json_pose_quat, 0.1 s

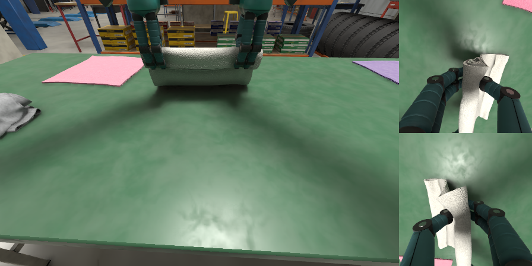R 569 -99 917, 0 2 -100, -100 -6 -1, 10, tips 0 -21 145, 12 5 147, -12 7 146. L 561 96 916, 0 -3 -100, 100 3 0, 8, tips 0 24 145, 12 -2 145, -12 -2 146. Base. Head 0 43. Camera 191 0 1038, 73 0 -68, 0 -100 0
{"right": {"position": [0.569, -0.099, 0.917], "rotation": [0.010, -0.726, 0.687, 0.006], "gripper": 0.010, "thumb": [0.000, -0.021, 0.145], "index": [0.012, 0.005, 0.147], "middle": [-0.012, 0.007, 0.146]}, "left": {"position": [0.561, 0.096, 0.916], "rotation": [0.010, 0.695, 0.719, -0.011], "gripper": 0.008, "thumb": [0.000, 0.024, 0.145], "index": [0.012, -0.002, 0.145], "middle": [-0.012, -0.002, 0.146]}, "base": [0.000, 0.000, 0.000], "head": [0.000, 0.749]}

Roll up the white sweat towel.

{"right": {"position": [0.559, -0.099, 0.938], "rotation": [0.008, -0.726, 0.687, 0.007], "gripper": 0.000, "thumb": [0.000, 0.003, 0.135], "index": [0.012, -0.013, 0.137], "middle": [-0.012, -0.010, 0.138]}, "left": {"position": [0.552, 0.097, 0.937], "rotation": [0.010, 0.698, 0.716, -0.011], "gripper": 0.000, "thumb": [0.000, -0.001, 0.135], "index": [0.012, 0.014, 0.137], "middle": [-0.012, 0.016, 0.137]}}
